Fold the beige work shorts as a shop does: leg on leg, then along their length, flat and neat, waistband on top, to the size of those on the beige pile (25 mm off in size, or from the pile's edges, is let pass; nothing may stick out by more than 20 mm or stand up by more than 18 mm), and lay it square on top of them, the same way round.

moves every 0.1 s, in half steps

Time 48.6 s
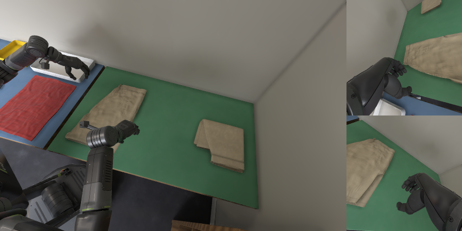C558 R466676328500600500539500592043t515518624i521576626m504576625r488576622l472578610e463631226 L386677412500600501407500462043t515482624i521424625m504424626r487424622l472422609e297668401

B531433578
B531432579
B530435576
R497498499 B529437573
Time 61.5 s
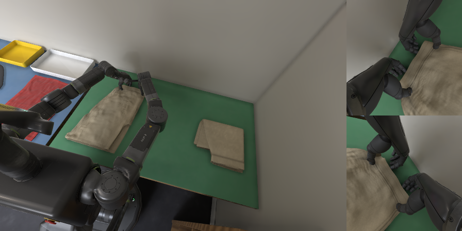C558 R467720433502600491476509597049t515515624i521578626m504579626r487579622l472581609e497661340 L438720440495600493436492424048t515485624i521421625m504421626r487421622l472418609e375672364

R499506496t501500500 L499504496
L497506497m500499500
Ri499501500 Lt501501500
Rt501499500 Li499500500
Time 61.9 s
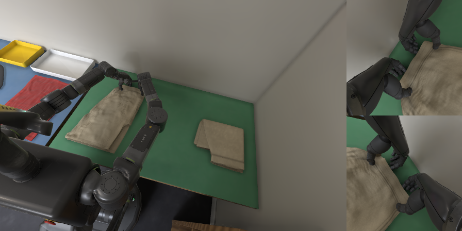C558 R467720433501600492476508597049t515515624i521578625m504579625r487579622l472581609e497661340 L438721440495600494436492424049t515485624i521421625m504421625r487421622l472418609e375672364

Lm500499500
hold
Ri500502500
Lm500499500
R501506496500500498500 L497506497502500500500
R501506496502500500500m501500500 L495508497505500497500
R501506496502500500500i500502500 Lm500499500
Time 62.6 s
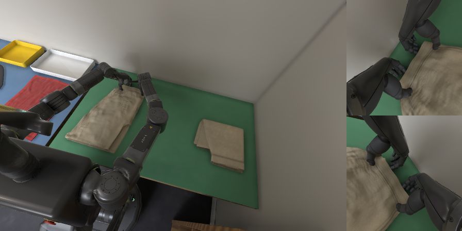C558 R467720433501600494476507597049t515514624i521579625m504579625r487579622l472581609e498661340 L438721439497600497435496424049t515486624i521421625m504421625r487421622l472418609e373674364

hold
R500506498i500502500 Li500499500
L497506497500500500500m500501500
Lt500501501
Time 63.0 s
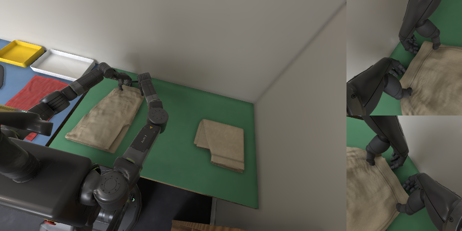C558 R467721433501600494476507597049t515514624i521578625m505579625r487579622l472581609e498661340 L438721439497600497435496424049t515485624i520421625m504420625r487421622l472418609e373674364

Rm499501500 Li501499501
Ri500503500 L498508498
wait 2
Li500500499
Lt500501500
R501506496t500502500i500500501r500496500l500496500 L497508497t500496499i500504499m500501500r500505500l500505500
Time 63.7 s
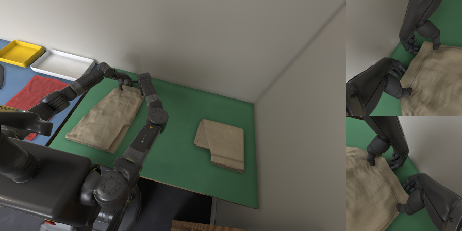C558 R467721433501600493476507597050t515514624i521579625m504579625r487579622l472581609e498661340 L438721440497600496435496424049t515485625i521421625m504421625r487421622l472418609e373674364

R501506494t501510499i500496500m500498500r500495500l500495500 L495508495t501487498i500508499m500503499r500506500l500507500
Rt501516498i500492500m500496500 L494508493t501479496i500512499m500505499
R500508492t502522496i500488498m500494499r500497500 L494506493t502477495i499511498m500506499r500504500l500503500
R500506492t502521495i500488498m500493499r500496500l501497500 L497506495t502480495i499510498m500506499r500504500l500504500
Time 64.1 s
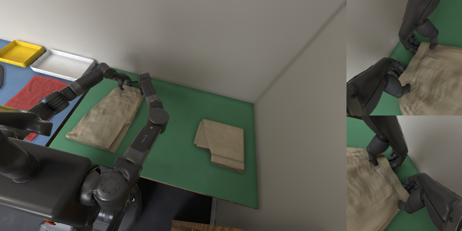C558 R467721432502600494476507597033t515526623i521573625m504576625r487575622l472576609e499661339 L438721438497600496435495424027t515471622i521432624m504426624r487427622l472425609e372675364

R500506492498500498500t501517496i500489498m500492499r500494500l501495500 L497506495500500500500t501488497i500507499m500506500r500506500l500505500
R501506494i500492499m500493499r500494500l500494500 Lt501491498i500507499m500506499r500506500l500506500
R500504492t500506499r500495500l500494500 L497504495498500500500t500496500i500504500m500504500r500505500
R502504491t500506499i500494499m500496500r500495500l500495500 L496506493t500495499i500505499m500504500r500505500l501504500
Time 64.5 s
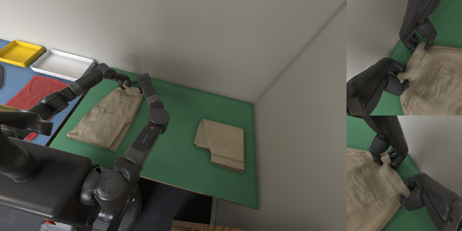C558 R467721432502600493476508597012t516539620i521564623m504568624r487568622l472571609e500661339 L437721438497600496435495424011t516461620i521438623m504432623r487432622l472431609e371675364

R502506491498500498500t500501500i500497500r500496500l500496500 L496506493t500499501i500503500l501504500
Rt501504499i500495499m500497500r500496500l500496500 L494508493498500502500t501495499i500506499m500504500r500504500l500504500
R502506491t500502500i500496500r500497500 L494508493t501497500i500505500
R502508491498500498500t501507498i499493499m500496500r500497500l500497500 L494508491t501492498i500508498m500504499r500503500l500502500
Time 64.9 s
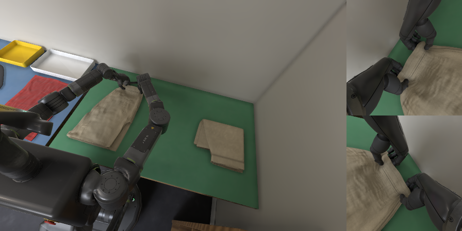C558 R466721431502600492476508597007t516541620i521562624m504564624r487564622l472565609e500661339 L437721437497600495435494424008t516460620i521438624m504435624r487437622l472436609e370676364

R504508491t501508498i499493499 L494510491498500502500t501493498m500504499r500503499l500502500
R504508491496500499500t501509497i499492498m500496499r500498500l500498500 L494510491497500503500t501491497i499509497m500505499r500503499l500503500
R504508491t501509497i500491498m501495499r500497500l500498500 L494508493t501491497
R504508491t501509497l500497500 L492508493497498503500i499510498r501502500
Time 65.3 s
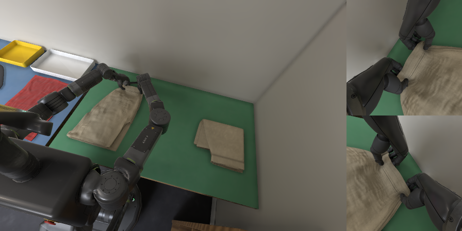C558 R466721430502600491476509597004t516543620i521562624m504562624r487561622l472562609e500661339 L437721436496600494435493424005t516458620i521439624m504436624r487440621l472439609e370676364

R504508489495500497500i500490498 L492510491t501491497m501505499
R504508489t501510496i499490497m500495498r500498500l500498500 L492510491t501490496i500511497r500502500l500501500
R504508489t501511496i499489497r500498500l500498500 L490510492497500505500i500512496m500506498r500503500l500502500
R506508491496502499500m500495499r500498500 L491510494t501489496m500506498
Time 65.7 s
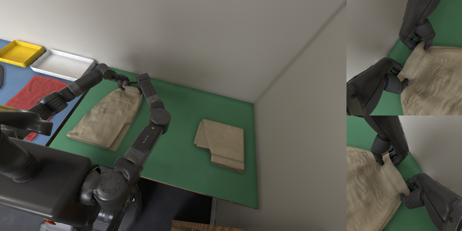C558 R466721429502599490476510596002t516543621i521561625m504561624r487558622l472559609e501661338 L437721435496600494436492424004t516458621i521439625m504437625r487441622l472440609e369676364

R506508491 L491508494497500505500
R506510491495500497500t501511495i499488496m500494498r500498499l500499500 L491508494497500503500
R506508489495500497500t501512495 L490510492497500503500m500506498l500501500
Rl500499500 Li499512496r500502500
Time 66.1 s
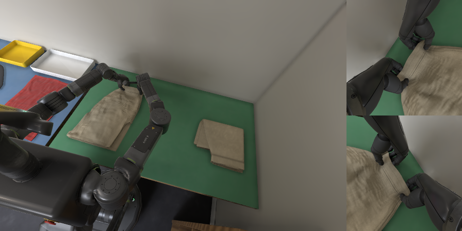C558 R466721428502599488476512596002t516544621i521561625m504560625r487556621l472558609e501661338 L436721434495600492436491424004t517458621i522439625m504438625r487442622l472441609e369676364

Rr500499500 L491508496t501488495
Rm500494498
Ri500487496 Li499513496m501506498
hold
Rr500499500l500499500
Rt501513495 Ll500501500
Rm501494498
hold
Ri499487496r500499500
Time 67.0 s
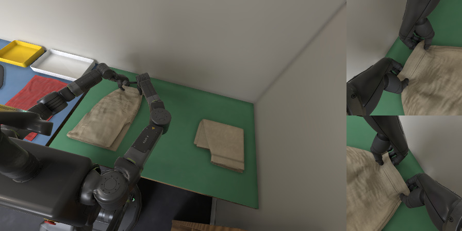C558 R466720428502599488476512596001t517544622i522561625m504559625r487555622l472557609e501661338 L436721434494600492436490424004t517458621i522439625m504439625r487444622l472443609e369676364

Rt501514494l501499500
R505504495 L491504498
R505498493i498486495m500493497r500499500 L493498495499500504500
R505492493500500498500 L493492495
R503486493 L495486495m500506498
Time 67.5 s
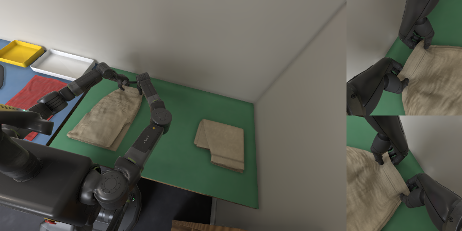C558 R466720427503599487476513596001t516544622i521560625m504558625r487554622l473556609e502660338 L436720434493599491436489424003t517458621i522440625m504440625r487444622l472443609e369676364

R502478491502500498500 L495478495502498502500t500488495r500501500
R500472492r500499500 L494472493i498513496
R500468490502500500500 L494468491t500487495
R500466490502500500500 L496466491502500500500r500501499
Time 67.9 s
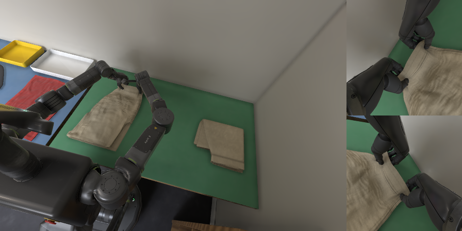C558 R466714426503599489476512596000t516544622i520559625m504558625r487553622l473556609e504658337 L436715433493599492436490424002t517458621i521440626m504441625r487445622l472443609e367675364

R499464488504500499500 L496464489i499514495m500505498l501501500
R499460486 L493462487t501486495r500502500
R496458480502500502500 L492460483502500498500
R495458478504500501500 L493458479m501505498l500501500
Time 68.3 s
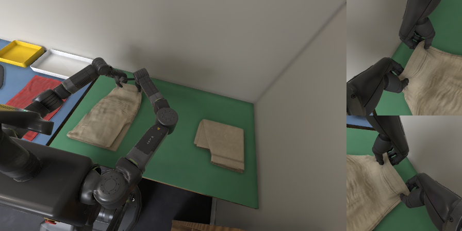C558 R465708424503600491476510597000t516544622i520559625m504558625r487553622l473556609e508655336 L435708430494600494436491424002t516457622i520440626m504441625r487446622l473444609e364674365

R495458475l500499500 L493456475502500498500t501486494i500515495m501506498
R494456473504500501500e522476489 L492454473502500500500l500501500
R494456471 L492456471503500497500t501485494
R493458469504500501500 L489456470r500501500l500501500
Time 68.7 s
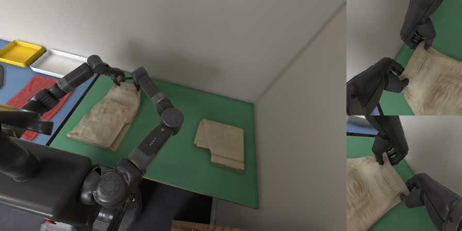C558 R464699418502600494476506597000t516544622i520559625m504558625r487553622l473555609e513651333 L434699425496600496436494423002t517457622i521440626m504441625r487446622l473445609e360674365

R491458467504500501500 L489460470502500498500i499516494
R491460469 L491460469502500498500m500507497
R493462469502500502500 L491462469503500497500r500501499
R494466471504500501500t501515494 L492466471
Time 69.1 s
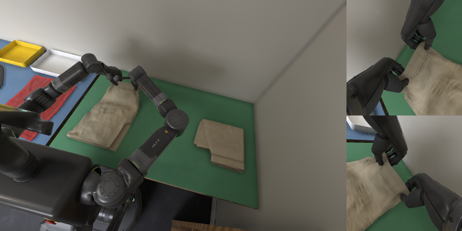C558 R462691412501600497476503597000t516544622i520559625m504558625r487553622l473555609e518648330 L432691419497600498436497423002t517457622i521440626m504441625r487447622l473446609e356673365

R492470471 L490470473502500500500
R493474475502500500500 L493472475
R493476479r500499500 L492476479502500498500
R497480484502500500500 L495480485
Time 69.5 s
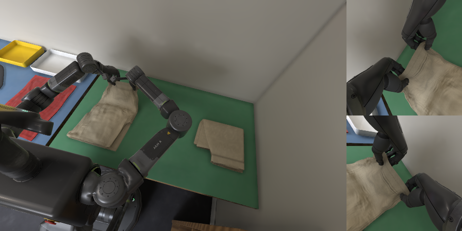C558 R461686408501600499476502597000t516544622i520559625m504558625r487553622l473555609e520646327 L431686415499600499436498423002t517457622i521440626m504441625r487447621l473446609e353673366

R498488490 L496488491
hold
hold
hold
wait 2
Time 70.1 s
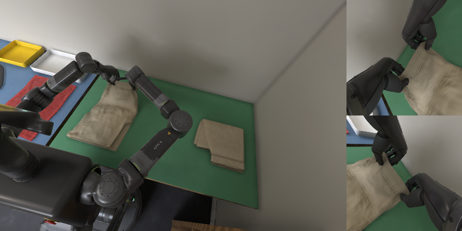C558 R461685407501600499476501597000t516544622i520559625m504558625r487553622l473555609e521645327 L431685414499600499436498423002t517457622i522440626m504441625r487447621l473446609e353673366

B499500501
B492500501
B479500500
B465500499
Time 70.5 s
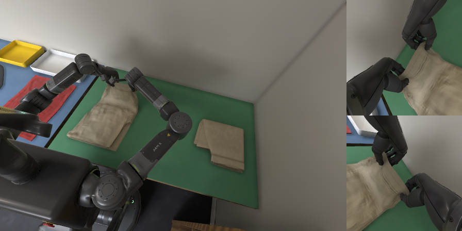C558 R460686405501600498476502597000t516544622i520559625m504558625r487553622l473555609e520645324 L430686412498600498436498423002t517457622i522440626m504441625r487447621l473446609e352673362

B452501500
B443501500
L497498497 B438501500
B437501500
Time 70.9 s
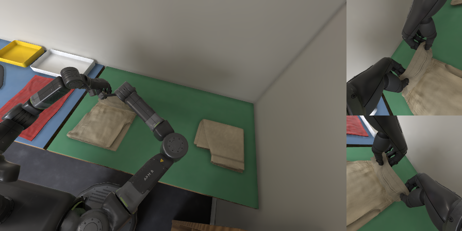C558 R454685378501600499476501597000t516544622i520559625m504558625r487553622l473555609e516645302 L424685385499600499436499423002t517457622i522440626m504441625r487447621l473446609e347672340

B438501500
B444501500
B451501500
B463501500
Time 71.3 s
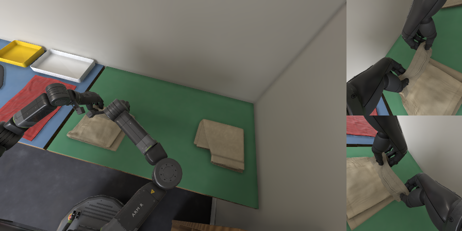C558 R449685356501600499476501597000t516544622i520559625m504558625r487553622l473555609e510645279 L419685363499600499436499423002t517457622i522440626m504441625r487447621l473446609e342673317

B475501500
hold
hold
hold
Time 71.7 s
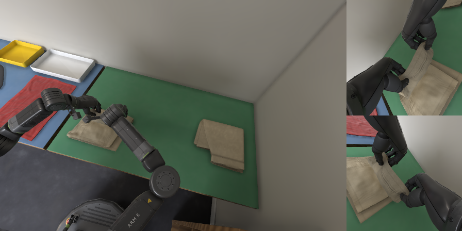C558 R448686352501600499476501597000t516544622i520559625m504558625r487553622l473555609e508645272 L418686359499600499436498423002t517457622i522440626m504441625r487447621l473446609e340673311

hold
hold
hold
hold
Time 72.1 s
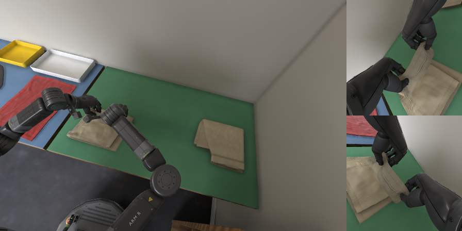C558 R448685352501600499476501597000t516544622i520559625m504558625r487553622l473555609e508645273 L418685359499600499436498423002t517457622i522440626m504441625r487447621l473446609e340673311

hold
hold
R500498498
hold
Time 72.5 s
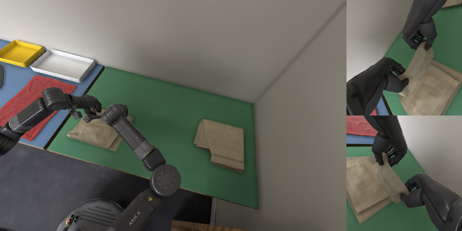C558 R448686352501600499476501597000t516544622i520559625m504558625r487553622l473555609e508645273 L418686360498600499436498423002t517457622i522440626m504441625r487447621l473446609e340673311

R499496494502500500500 L497496495502500500500
R496496489504500499500 L496496489504500499500
R494498483508500498500 L494498483508500498500
R493498479510500498500 L493498479510500498500
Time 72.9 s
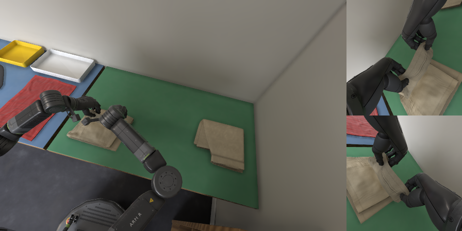C558 R448685351502600502476499597000t516544622i520559625m504558625r487553622l473555609e510645271 L418685358499600502436501423002t517457622i521440626m504441625r487447621l473446609e339674310

R493498477510500498500 L491500477509500496500
R490500473512500498500 L491500475511500496500
R489500470514500497500 L490500473514500497500
R489502468514500499500 L489500470514502497500
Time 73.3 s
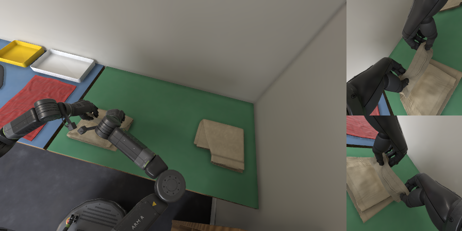C558 R446686345504599512476490596000t516544622i520559625m504558625r487553622l473555609e513647269 L416686353502599511436510424002t517457622i522440626m504441625r487447621l473446609e334677308

R489502466514500499500 L491500467515502495500
R489504466516500497500 L491504465515500495500
R488504464518500496500 L491504465516500497500l500501500
R490506463518500496500 L488506464516500497500
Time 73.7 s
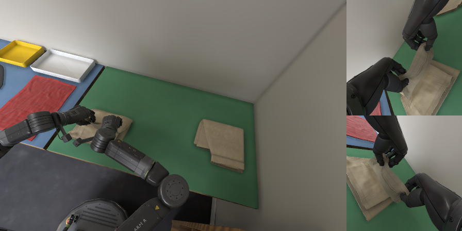C558 R444687340505598521476480595000t516544622i520559625m504558625r487553622l473555609e516649265 L415687347505598521436519425001t517457622i521440626m504441625r487447621l473446609e329681306

R490508463518500496500e510510488 L488508464518500496500
R488512464518500496500 L488510464517500494500
R488514464518500496500 L489514466518500496500
R490522461517500494500 L488522464520500496500
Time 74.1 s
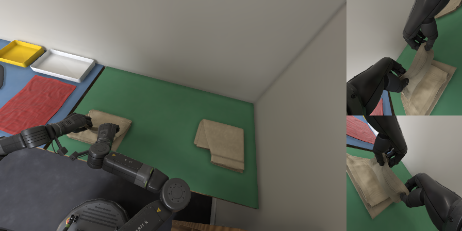C558 R442690332508593535475468591000t516544622i520559625m504557625r487553622l473555609e518652263 L412690340508594534437531429001t517457622i522440626m504441626r487447621l472447609e323686301

R490528463517500494500 L490528463520500496500
R491534465518500496500 L491534465518500496500r500501500
R491538467518500496500 L491538467518500496500
R491540469516500497500 L491540469518500496500
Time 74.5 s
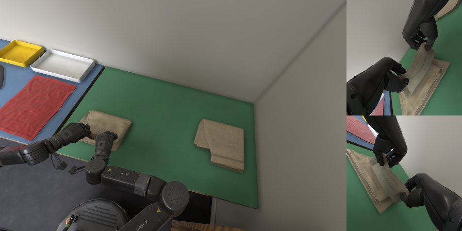C558 R440696327511589545474459587000t516544622i520559625m504557625r487553622l473555609e518660261 L411696335510589545438541433001t517457622i522440626m504441626r487448622l472447609e318694294

R492538473516500497500m500494498 L492538471516500497500
R493536475514500497500e496534493 L493536475514500497500
R493536477513500495500e493532495 L493536477514500497500
R493532479513500495500i500486495e494532493 L495534478514502497500
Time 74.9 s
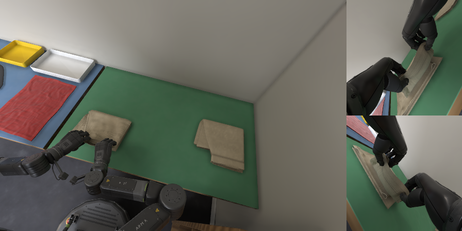C558 R439704322513583554473451583000t516544622i520559625m503557625r487553622l473555609e517668259 L409704330512583554439549438001t517457622i522440626m504441626r487448622l472447609e313700286

R494532481512500498500e496534491 L496532480512502498500
R496530482510500498500e496530491 L494530483510500498500
R497530484510500498500t501515493l500499500e496528491 L495530485510500498500
R497528486510500498500 L495528487509500496500
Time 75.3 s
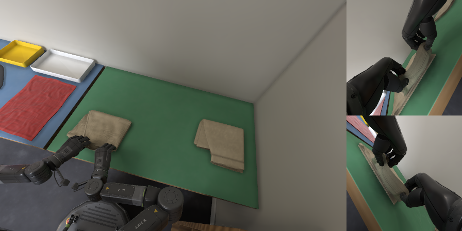C558 R438711319514578561472444578000t516544622i521559625m503556625r487553622l473554609e516674257 L409711326514578561440556443001t517457622i522440626m504441626r487448622l472447609e310704280

R496526489508500498500 L496526489508500498500
R496522491506500499500 L498524490506500499500e492508483
R498520492506500499500 L498520492506500499500e493506487
R498518492 L499516494e495506487
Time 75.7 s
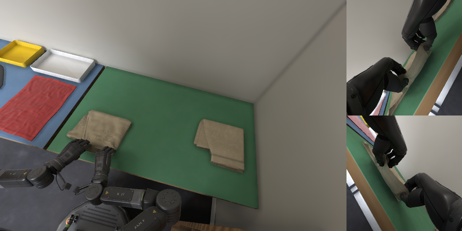C558 R438716317515575564471441575000t516544622i521559625m503556625r487553622l473554609e515679256 L408716325515575564440559445001t517457622i522440626m504441626r487448622l472447609e308706276

R499512494502500500500 L499512494504500499500e498506488
R500504498502500500500
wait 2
R500498498
hold
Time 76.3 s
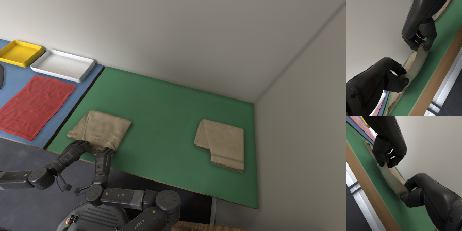C558 R437717317515574565471440575000t516544622i521559625m503556625r487553622l473554609e515680255 L408717324515574565440560446001t517457622i522440626m504441626r487448622l472447609e307707274

hold
L500498500
L500498502
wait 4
R502500498t500510496i499489496m501496498r500501500l500502501 L497500497500498500500t501487494i499515495
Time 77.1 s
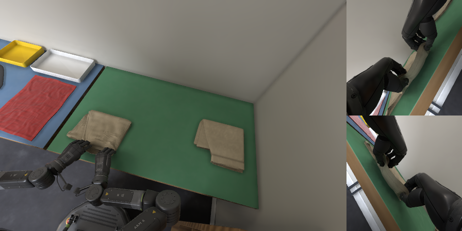C558 R437717317515574565471440575000t516544622i521559625m503556625r487553622l473554609e515680255 L408717325515574565440560446001t517457622i522440626m504441626r487448622l472447609e308706274

R501500496498500500500t499499500i500495499m501500500r500504500l500505501 L497500495498498500500t500492497i499512496m500505498r500498500l500498500
R499500494t499491502i500500499m500503500r500507500l500507500 L499500494496500501500t499502500i499505498m500501499r500494500l500494500
R498498492496500501500t499488502i500502500m500505500r500508500l499508500 L499498494496500501500t498510502i499499499m500497500r500491500l500490500
R498500492496500501500t499490502i500502500m500504500r500504500l500504500 L498498492496500501500m500498499r500494500l500494500
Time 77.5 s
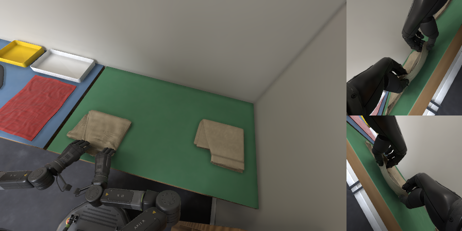C558 R437717316515576564471441576007t516537624i521559625m504559625r487559622l472561609e515680255 L408717324515576564440558445005t516461623i521441625m504441625r487443621l472441609e308707274

R498498492494500501500t499491501i500505501m500505501r500506500l500506500 L498500488496500501500t499512502i500494500m500494500r500493500l500493500
R498498490494500501500t500497500i500503500m500502500r500503500l500503500 L498500488494500501500t499507501i500497500m500498500r500497500l500497500
R498498488494500501500t500496500i500505500m500505500r500506500l500506500 L498500488494500501500t500506500i500495500m500495500r500494500l500494500
R498500488494500501500t500499500i500501500m500502500r500501500l500502500 L498498488494500501500t500501500i500498500m500498500r500497500l500497500
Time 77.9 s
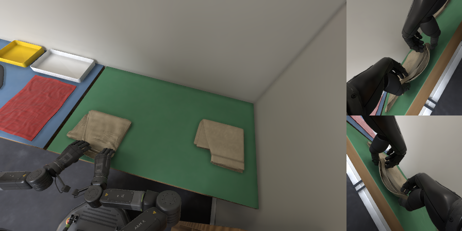C558 R437717314514578561472444578019t515529624i521564625m504563625r487564622l472566609e515680255 L407718322514578561440556442021t515472625i521436625m504436625r487436622l472434609e308707274

R498500488494500501500t500495500i500505500m500506500r500505500l500505500 L498500488492500502500t500503500i500495500m500495500r500494500l500494500
R498500488492500502500m500504500 L496498489492500502500
R497500486490500502500t500497500 L497498486490500502500
R497498484488500502500 L496500482488500502500
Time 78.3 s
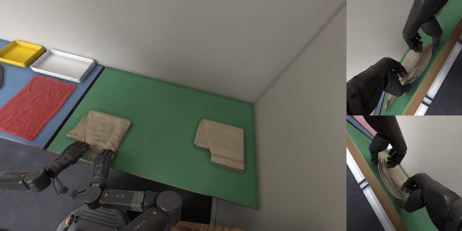C558 R437718311513582556472448581029t515525624i521568625m504569625r487569622l472571609e515680255 L407718319513582556439551439028t514475625i521432625m504432625r487430622l472429609e308706274

R496500482484500503500e502488508 L496500482484500503500
R494500481482500504500e502486508 L494498481482498504500
R493498479482500504500e501488506 L495498478482500504500
R495498477484500503500e501492504 L495498477484500503500
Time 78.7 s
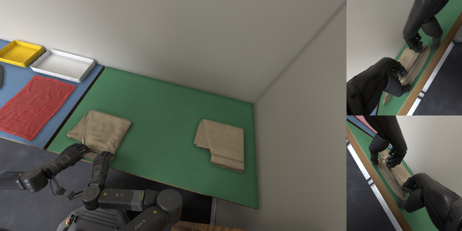C558 R436718308511587548473456586029t515525624i521569625m504569625r487569622l472571609e516678256 L406718316511587548439544434028t514475625i521431625m504431625r487430622l472429609e308706276

R495498477486500503500 L495498477487500505500
R495496477488500502500 L493498477487500505500
R495496477488500502500 L493496479488500502500
R497496476488500502500 L493496477490500502500
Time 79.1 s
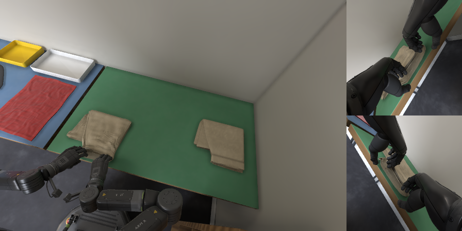C558 R435718302509592539474465590029t515525624i521569625m504569625r487569622l472571609e516677256 L404718310509592538437535430028t514475625i521431625m504431625r487430622l472429609e309706277

R497494476490500502500 L493494477492500502500
R497494478492500502500 L493494477492500502500e499496504
R497496484 L495496485
hold
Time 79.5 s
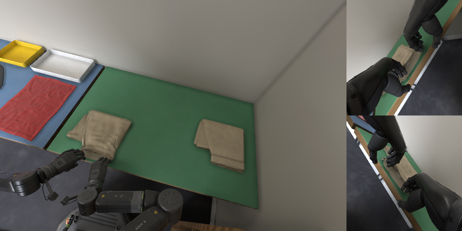C558 R434718298508594533475470592029t515525624i521569625m504569625r487569622l472571609e516677256 L403718306508594534437531428028t514475625i521431625m504431625r487430622l472429609e309705277

hold
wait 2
R500498500
R500498502
hold
